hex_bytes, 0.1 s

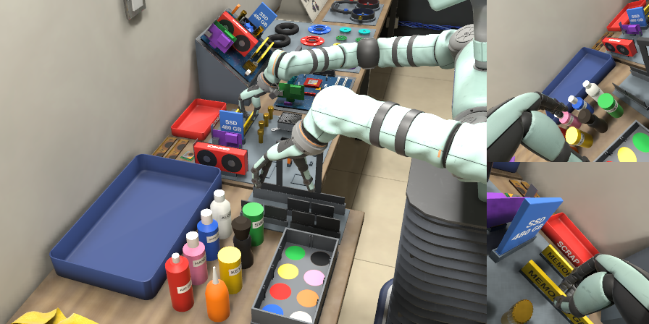R -11 810 1358, 0 100 0, -94 0 34, 4, tips 13 31 105, 18 47 106, 3 47 105. L 55 608 770, 6 100 -2, 94 -6 -33, 81, tips 13 10 103, 18 -89 104, 3 -90 105. Base. Camera 841, -2 58 81, 100 4 0

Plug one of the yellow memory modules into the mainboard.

8057FE7F3800800800FFF80080D7F6800800800800800800800800800800800800000800800800800800800800800800800800800
